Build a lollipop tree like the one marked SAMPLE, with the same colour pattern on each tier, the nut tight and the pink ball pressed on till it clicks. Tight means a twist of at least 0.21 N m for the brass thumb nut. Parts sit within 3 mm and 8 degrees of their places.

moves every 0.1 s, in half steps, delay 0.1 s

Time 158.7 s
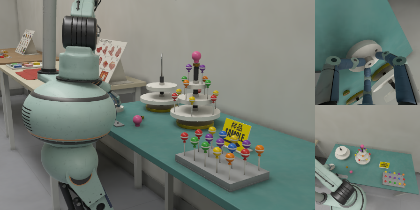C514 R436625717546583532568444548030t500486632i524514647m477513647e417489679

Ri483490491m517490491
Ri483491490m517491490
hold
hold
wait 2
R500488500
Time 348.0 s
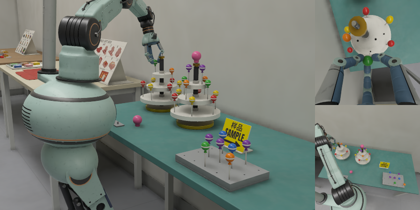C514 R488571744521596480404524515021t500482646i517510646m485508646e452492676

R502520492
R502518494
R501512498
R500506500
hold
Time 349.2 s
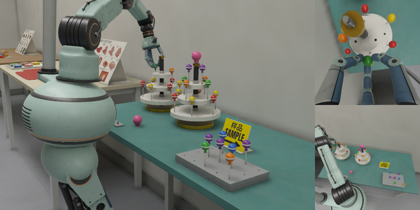C514 R488576744521596480404524516021t500482646i517510646m485508646e453493676

R499506502
R499506502
R500506500
R500508500
R500510500
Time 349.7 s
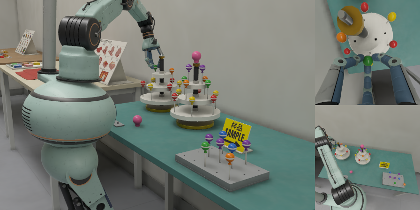C514 R488577744521596480404524516021t500482646i517510646m485509646e453494677

R500512500
R500510500
R500506500
hold
hold
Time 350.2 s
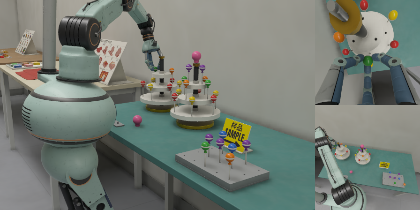C514 R488580744521596480404524516021t500482646i517510646m485509646e453495677

hold
Rt500505498i495496498m504497498
R500498500t500499500i499500500m501500500
Rt500498500i502501500m498501500
Rt500496500i503502500m496502500
Rt500495500i505503500m494503500
Ri503502500m495503500
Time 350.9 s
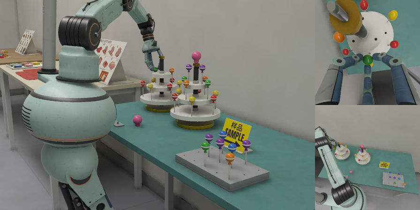C514 R488580744521596480404524516028t500478647i520511647m482510647e453495677

Ri501501500
Ri499500500
R500496500t500494500i504502500m495503500
R498478501i505503500m495503500
R495458503
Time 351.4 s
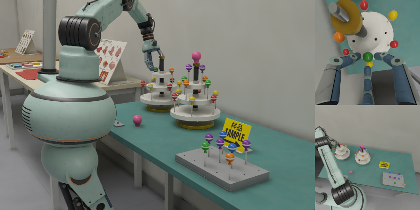C514 R488579744521596480404524516040t500472647i524514647m476514647e453495677

R491436504i502501500
R488422497500504500500
R482424468502508499500
R475436436504510499500
R473456409506514500500
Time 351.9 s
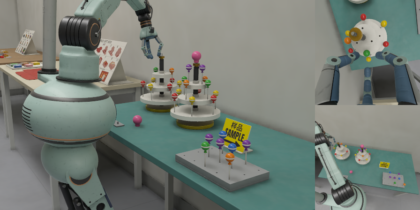C514 R485561739521596480405525520046t500469647i527515647m473515647e451483672

R477482393508520502500
R482502384510526503500
R489512380512530501500
R499516377512532501500
R507520375510532503500
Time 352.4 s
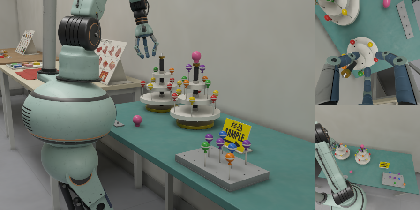C514 R480559709517598487412521543046t500469647i527515647m473515647e448455649

R518524376509532505500
R527524379509532505500
R534524383510532503500
R541524383510532503500
R546522384509532505500
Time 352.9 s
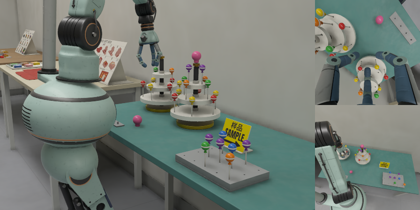C514 R487566675510599493429512570046t500469647i527515647m473515647e450443629

R550522386509532505500
R550522386507532504500
R548520387507534504500
R546518384507534504500
R543518383507532504500
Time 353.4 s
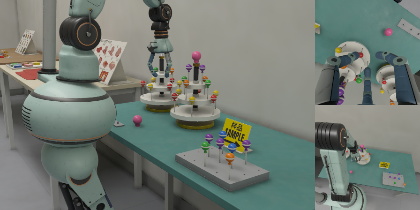C514 R501572644504600500454502589046t500469647i527515647m473515647e455441615

R539518380507532506500
R538516378505534506500
R534516379504534507500
R530518377504534507500
R527520379504532507500
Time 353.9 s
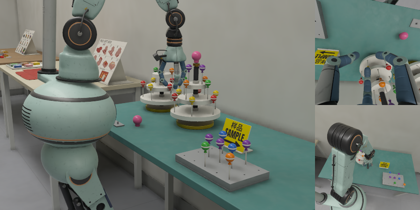C514 R511577611499600507485493599046t500469647i527515647m473515647e464442603

R527520379504532507500
R530522377504534509500
R530524377504534509500
R529526379504532509500
R531528380501532511500
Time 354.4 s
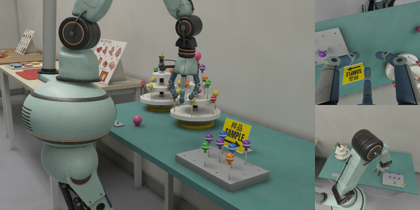C514 R519582578494599514518488598046t500469647i527515647m473515647e476448587

R533530380501532511500
R533530380502530509500
R532530382502526509500
R529530386500522506500
R526526397499514504500
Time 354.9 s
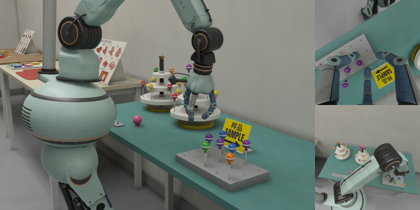C514 R528590545489598519545488588046t500469647i527515647m473515647e487462566

R524522411499508502500
R518518430498504501500
R513512448498502501500
R508506471
hold
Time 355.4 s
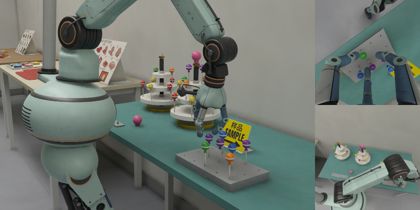C514 R533595525488597520551489585046t500469647i527515647m473515647e491474552

hold
hold
R504524501t500506500i495497500m505497500
R506548500501500498500
R504552499t500506500
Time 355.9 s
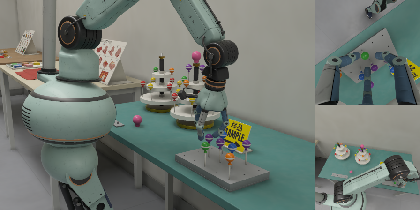C514 R534599525489597519551489586040t500473647i525514647m476514647e492476551

R502538501t500506500i495497500m505497500
R499524502t500506500i495497500m505497500
R500514500t500506500i495497500m505497500
R500506500t500506500i495497500m505497500
Rt500506500i498499500m505497500
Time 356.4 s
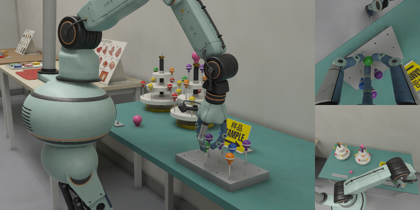C514 R534607525489597520551488585024t500482647i518510647m482510647e495482549

Rt500502498i497498498m503498498
Rt500505497i492495496m507496496
Rt500506496i490494495m509495495
Ri491495496m508496496
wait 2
R500482500
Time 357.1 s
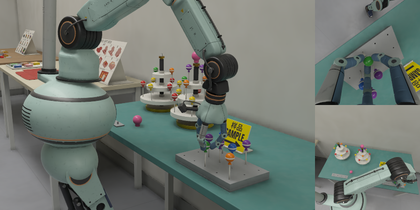C514 R534607525489597520551488585021t500483646i517510647m484509647e495482549

R500464500
R498448506
R495436515
R486436546500498500500
R480442575500494500500
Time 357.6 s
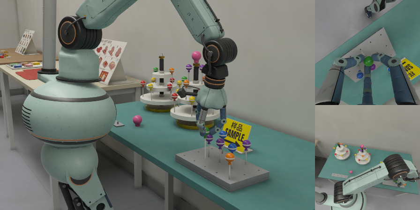C514 R533594528490598519550488586021t500484646i517510647m484509646e492474552

R474454597499492502500
R470464608501490502500t500507497i490495495m510495495
R470474608502488501500i488494495m511495495
R470480602502488501500t500508497i488494494
R474484588501488502500
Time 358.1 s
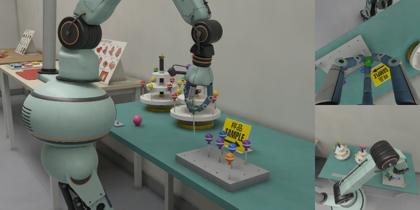C514 R525583555488598518543489590020t500484646i517510647m484509646e484458569

R482488570502490501500
R488494540
Rt500506497i489495495m509495496
Rt500505498i491495496m508496497
hold
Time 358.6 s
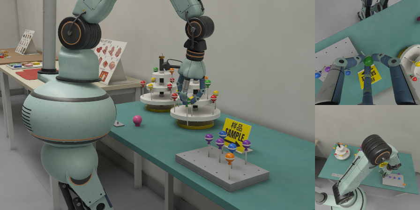C514 R521581567487598518538489592020t500484646i517510646m484509646e481452578

R500500506
R493496531501496502500i491496496
R485492558501492502500
R478490581502490501500
R474490597502490501500
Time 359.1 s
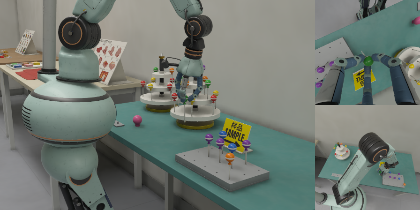C514 R519580576485597518534488593021t500484646i517510647m484510647e480451581

R470490608503488503500
R471490612503486503500t500506497i490494495m510496495
R471490614503486503500t500507497i488494495m511495495
R470492616504486501500i488494494m512495494
R470492618506486502500
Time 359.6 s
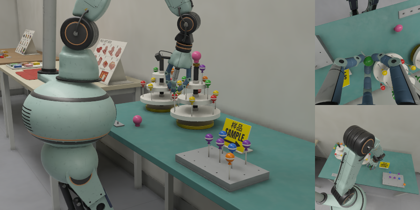C514 R510578606481597517523488597020t500484646i517510647m484510646e474446596

R471492619505486504500m511495495
R474492617505488504500
R474492617506488502500
R474490617506486502500
R476490618506486502500
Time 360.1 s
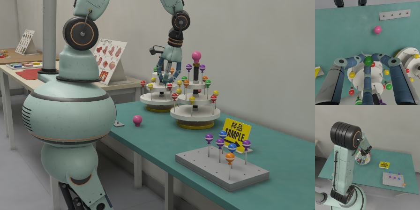C514 R502576638477596517510485598020t500484646i517510647m484510646e469445609

R478492619506486502500
R482492620506486502500
R486492619506488502500
R487490621506488502500
R494490621504488501500
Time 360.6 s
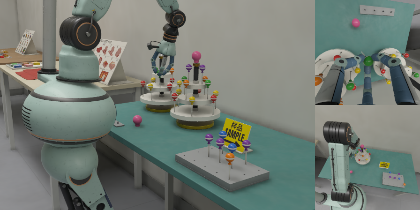C514 R496573671474595517497482598020t500484646i517510647m484510646e467448623

R500492621504488501500
R511494618506488502500
R523496613506490502500
R534498596
R542500577504498501500
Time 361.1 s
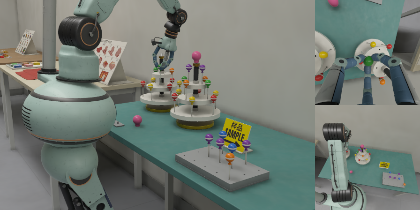C514 R498571702471594516487480597020t500484646i517510647m484510646e470458639

R543502559504498501500
R539504538
R524502517t500506498i489495495m509496496
R507502504502500501500t500505498i490496496m507497497
hold
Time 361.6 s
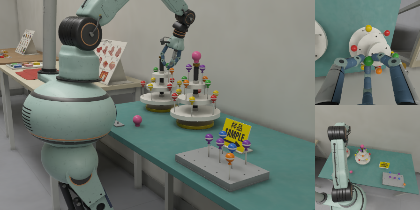C514 R506571714470594517486478597021t500484646i517510647m484510646e476469647

R500500500
R502500501
R501510498
R498518493
R497518495
R498512499
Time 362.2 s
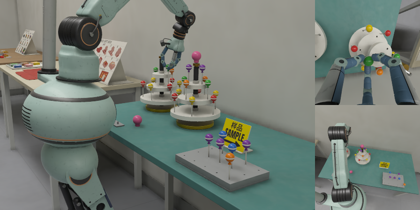C514 R506573713470594517486478596021t500484646i517510647m484510646e477470647

R500506500
R500502500
hold
hold
R503498497
R504498493
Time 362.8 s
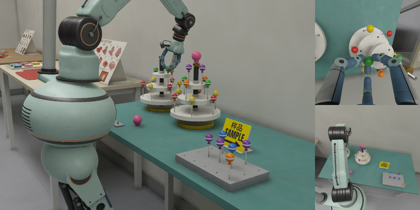C514 R506575713470594517486478596021t500484646i517510647m484510646e477470647

hold
hold
hold
R499500498
R498500493i490495495
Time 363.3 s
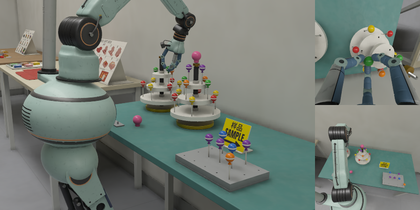C514 R507575712470594517486478596021t500484646i517510647m484510646e477470647

hold
hold
hold
R499500502
R498504506
R500506508
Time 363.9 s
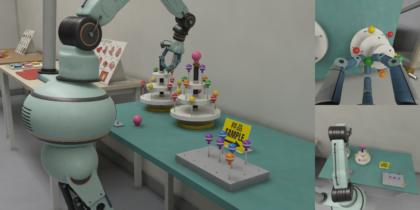C514 R506575712470594517486478596021t500484646i517510647m484510646e477470647

R500506508
R501506504
R501506502
R502504501
R500504500
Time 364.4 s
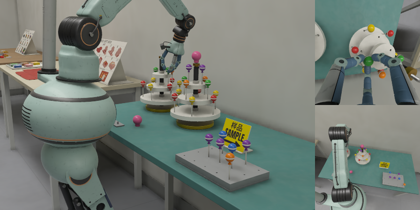C514 R506576713470594517486478596021t500484646i517510647m484510646e478471648

R499506502
R499508502
R500510500
R501512498
R501512498
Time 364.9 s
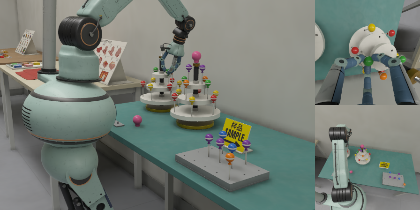C514 R506578713470594517486478596021t500484646i517510646m484510646e478472648

hold
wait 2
Rt500503499i493497497m505499498
Rt500501500i499499500m501500500
R500498500t500498500i502501500m499501500
Rt500496500i503502500m497502500
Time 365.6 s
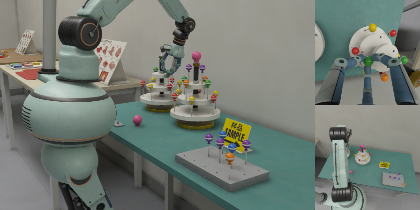C514 R506580713470594517486478596022t500483647i517510647m483510647e478473649

Rt500492500i505503500m495503500
Ri504502500
Ri502501500m498501500
hold
R500498500t500495500i504502500m496502500
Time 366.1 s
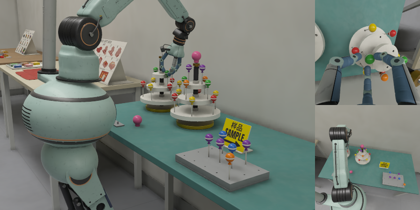C514 R506579713470594517486478596035t500475647i522513647m478513647e478473649

R503480497t500494500i505503500m495503500
R506458493
R506440485500502500500
R506430473
R499436439496504499500
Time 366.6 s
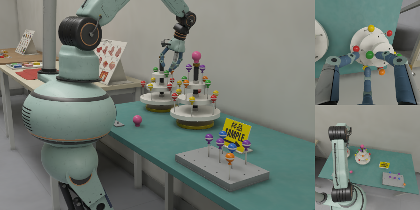C514 R508571712470594518486477596046t500469647i527516647m474516647e477468646

R493450408494508498500
R486466390494510500500
R485480381492512500500
R484490377490514497500
R487496375488516497500
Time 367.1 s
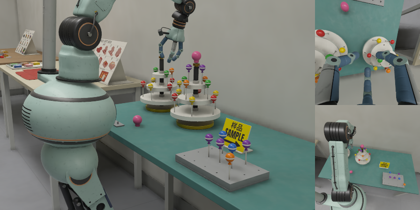C514 R506559687473595516494481598047t500469647i527516647m473516647e469452629

R491502374488516497500
R494506377488516497500
R497508376488518497500
R503510376488518497500
R509514376488518497500
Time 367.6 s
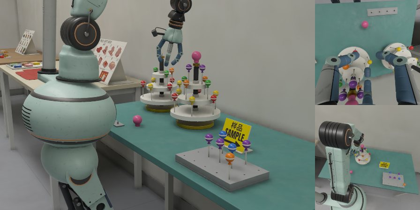C514 R504560653478597512510490599047t500469647i527516647m473516647e461442613

R516516375488518497500
R521518377488518497500
R525520378489518495500
R531522380489518495500
R535522381489518495500
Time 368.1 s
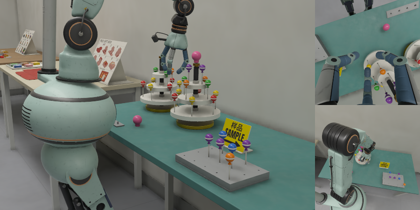C514 R509564619484598508527497596047t500469647i527516647m473516647e461440603

R538522384489518495500
R543522383489518495500
R544524384490520493500
R546524384490520493500
R546524386490520493500
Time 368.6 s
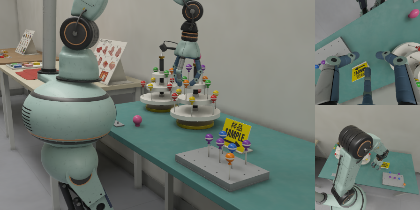C514 R520570587489599502544503590047t500469647i527516647m473516647e469444593

R546526386490518493500
R544528386490518493500
R544530386490520493500
R542532385490522491500
R538536384490520491500
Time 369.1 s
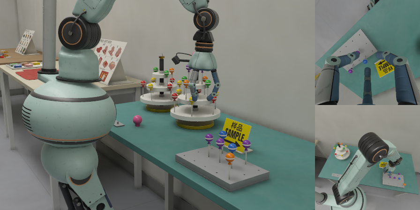C514 R532577556495600496560506580047t500469647i527516647m473516647e481452580

R536538385492518491500
R536538385492518491500
R534540385492516493500
R531540388493514494500
R525538399495510494500
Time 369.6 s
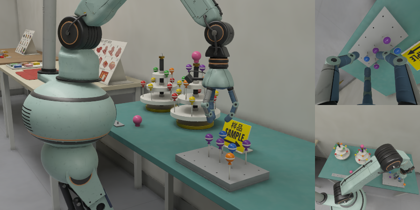C514 R543587525500600491573506568047t500469647i527516647m473516647e490465564

R521534414497506497500
R518526432497504497500
R515522448
R508512471
R503504490
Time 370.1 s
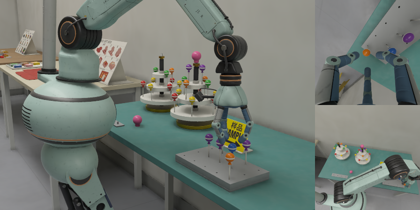C514 R549595503502599489577506564047t500469647i527516647m473516647e494478551

hold
hold
R500526500t500506500i495497500m505497500
R500550500
R500550500t500506500i495497500
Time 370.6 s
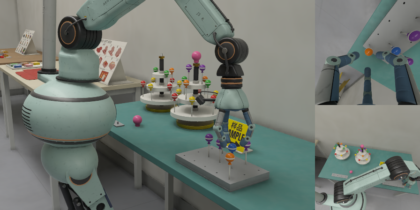C514 R549597502502599488577506564044t500470647i526515647m474515647e495480550

R499538502t500506500i495497500m505497500
R499524502t500506500i495497500m505497500
R500512500t500506500i495497500m505497500
R500506500t500506500i495497500m505497500
Rt500503500i495497500m502498500
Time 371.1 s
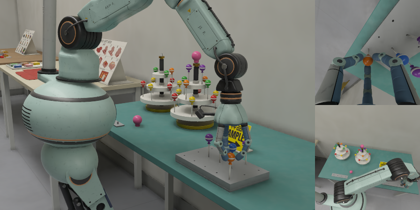C514 R549606502502599488577506564026t500481647i519511647m482511647e497486548

Rt500503498i495497497m504497497
Rt500506496i491495495m509495495
Rt500509495i488493493m513493493
Rm512494495
hold
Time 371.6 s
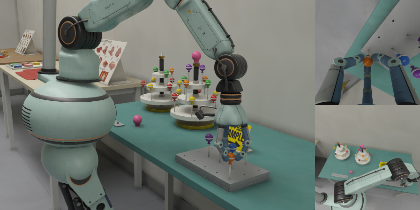C514 R549607502502599488577506564022t500482646i517510647m483510646e497486548

Rm511494495
R500496500
R500482500
R499466502
R498448506
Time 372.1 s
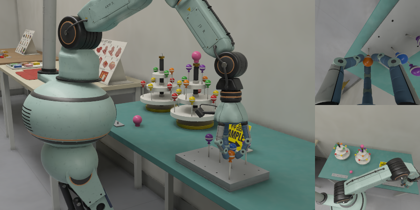C514 R549604502502599488577506564022t500482646i517510647m483510646e497485548

R494434515499498502500
R486432542499492502500
R477436570500488500500
R471444592500484500500
R466452603502478501500
